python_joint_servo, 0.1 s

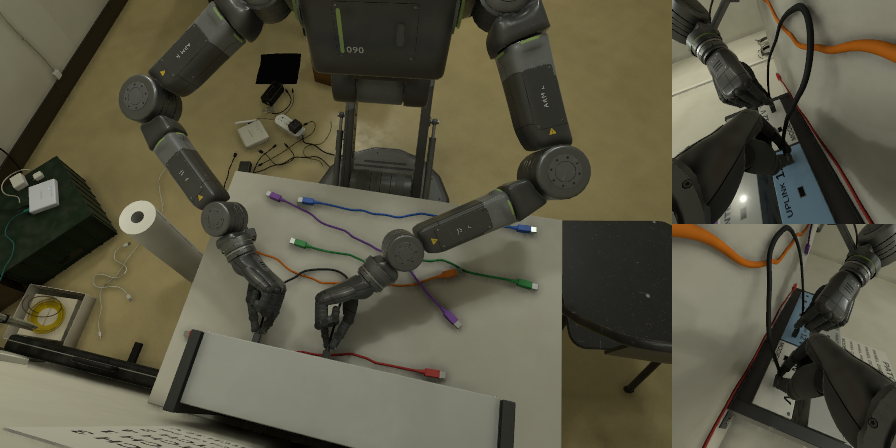R joints 62 49 -79 96 6 -12 -12, 623 -158 846, 92 -5 -38, 6 100 0, 0, tips 15 39 125, 16 55 126, 7 45 63, -10 41 56, -22 41 51. L joints 64 26 -81 86 7 -21 -17, 631 -18 846, 93 -5 -38, 6 100 0, 0, tips 12 -40 124, 17 -52 125, 6 -45 63, -10 -42 57, -22 -42 51. Torso joints 249. Camera 757 89 1653, -41 -15 -90, -17 98 -9
right.servo_j([1.079, 0.850, -1.382, 1.668, 0.106, -0.214, -0.209])
right.gripper.move(0.000)
right.move_thumb(0.015, 0.039, 0.125)
right.move_index(0.016, 0.055, 0.126)
right.move_middle(0.007, 0.045, 0.063)
right.move_ring(-0.010, 0.041, 0.056)
right.move_little(-0.022, 0.041, 0.051)
left.servo_j([1.119, 0.449, -1.413, 1.509, 0.130, -0.358, -0.296])
left.gripper.move(0.000)
left.move_thumb(0.012, -0.040, 0.124)
left.move_index(0.017, -0.052, 0.125)
left.move_middle(0.006, -0.045, 0.063)
left.move_ring(-0.010, -0.042, 0.057)
left.move_little(-0.022, -0.042, 0.051)
torso.move(0.249)

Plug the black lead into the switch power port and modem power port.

right.servo_j([1.102, 0.839, -1.400, 1.637, 0.120, -0.199, -0.212])
right.move_thumb(0.017, 0.056, 0.119)
right.move_index(0.019, 0.037, 0.119)
right.move_ring(-0.010, 0.043, 0.055)
right.move_little(-0.022, 0.042, 0.051)
left.servo_j([1.136, 0.438, -1.420, 1.474, 0.144, -0.336, -0.300])
left.move_thumb(0.016, -0.056, 0.119)
left.move_index(0.019, -0.039, 0.120)
left.move_middle(0.006, -0.045, 0.062)
left.move_ring(-0.010, -0.043, 0.056)
left.move_little(-0.021, -0.041, 0.051)
